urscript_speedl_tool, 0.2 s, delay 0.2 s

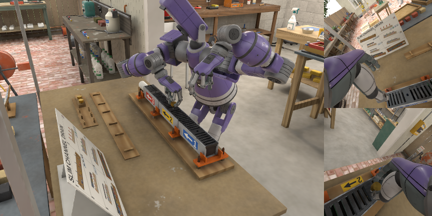R 53 582 1141, 0 100 0, 83 0 -56, 20, tips 15 29 124, 24 63 125, 6 63 125, -11 43 56. L 148 410 912, 0 100 0, 81 0 59, 71, tips 15 -4 125, 24 -90 125, 6 -90 126, -10 -40 66. Base. Camera 728, 0 47 88, 100 0 0

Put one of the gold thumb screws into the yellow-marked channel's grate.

speedl(in_tool([-0.002, 0.002, 0.012, 0.00, 0.00, 0.00]), a=5) # right
rq_move(243) # right
set_thumb([0.000, 0.000, 0.000]) # right
set_index([0.000, 0.000, 0.000]) # right
set_middle([0.000, 0.000, 0.000]) # right
set_ring([0.000, 0.000, 0.000]) # right
speedl(in_tool([0.000, 0.000, 0.000, 0.00, 0.00, 0.00]), a=5) # left
rq_move(65) # left
set_thumb([0.000, 0.000, 0.000]) # left
set_index([0.000, 0.000, 0.000]) # left
set_middle([0.000, 0.000, 0.000]) # left
set_ring([0.000, 0.000, 0.000]) # left
set_base([0.000, 0.000, 0.00])
